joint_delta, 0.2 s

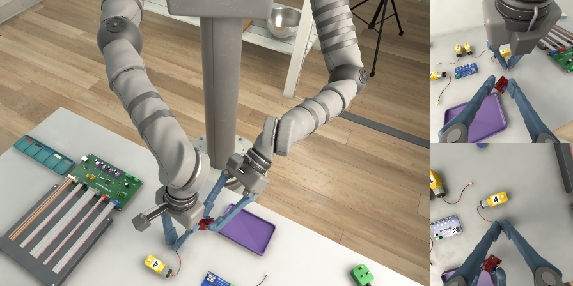R joints 78 -3 -96 35 -133 87 50, 718 -40 21, 22 -14 -97, -53 -85 0, 4. L joints 36 26 -46 92 -150 53 -26, 667 38 50, 60 -55 -58, -75 -64 -16, 30. Camera 957 89 724, -61 -8 -79, -11 99 -1

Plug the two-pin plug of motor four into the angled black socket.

R497495501489501496496503 L500500500500500500500491
